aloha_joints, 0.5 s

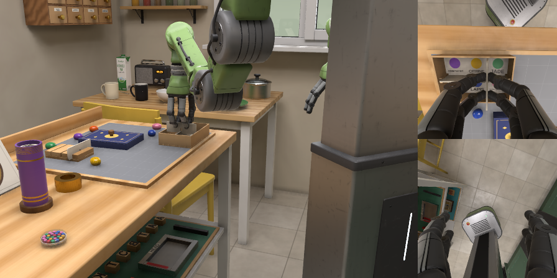R joints 16 -37 62 94 110 162 -153, 367 -272 105, 4 2 -100, -40 -91 -3, 126, tips 18 -74 147, 18 74 147, -18 74 147, -18 -74 147. L joints -3 6 27 84 112 157 71, 510 176 69, 0 0 -100, -71 70 0, 0, tips 18 6 146, 18 -8 146, -18 -7 146, -18 6 146. Torso joints 763. Base. Camera -620 578 377, 88 -38 -29, -40 -92 0
[-0.052, 0.105, 0.463, 1.460, 1.957, 2.738, 1.234, 0.00, 0.018, 0.006, 0.146, 0.018, -0.008, 0.146, -0.018, -0.007, 0.146, -0.018, 0.006, 0.146, 0.278, -0.648, 1.087, 1.646, 1.914, 2.820, -2.676, 1.00, 0.018, -0.074, 0.147, 0.018, 0.074, 0.147, -0.018, 0.074, 0.147, -0.018, -0.074, 0.147, 0.763, 0.000, 0.000, 0.000]

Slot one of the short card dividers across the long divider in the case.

[-0.050, 0.128, 0.389, 1.484, 2.025, 2.661, 1.300, 0.00, 0.018, -0.007, 0.140, 0.018, 0.010, 0.137, -0.018, 0.012, 0.136, -0.018, -0.012, 0.136, 0.277, -0.647, 1.087, 1.644, 1.914, 2.820, -2.676, 1.00, 0.018, -0.074, 0.147, 0.018, 0.074, 0.147, -0.018, 0.074, 0.147, -0.018, -0.074, 0.147, 0.763, 0.000, 0.000, 0.000]
